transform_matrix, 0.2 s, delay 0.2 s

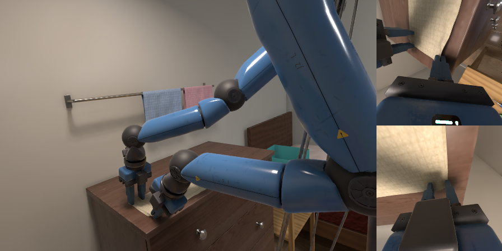R 525 222 206, 21 0 -98, 0 100 0, 31. L 386 235 211, 64 0 -77, -77 0 -64, 2. Base. Camera -98 546 558, 70 -69 -18, -71 -70 -10
right matrix: -0.977 0.002 0.214 0.525 0.003 1.000 0.003 0.222 -0.214 0.004 -0.977 0.206; gripper: 0.031
left matrix: 0.004 -0.769 0.639 0.386 -1.000 -0.005 0.000 0.235 0.003 -0.639 -0.769 0.211; gripper: 0.002
base: 0.000 0.000 0.000

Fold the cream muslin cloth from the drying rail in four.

right matrix: -0.977 0.001 0.212 0.524 0.002 1.000 0.002 0.216 -0.212 0.003 -0.977 0.204; gripper: 0.018
left matrix: 0.004 -0.770 0.638 0.386 -1.000 -0.004 0.000 0.235 0.003 -0.638 -0.770 0.211; gripper: 0.000
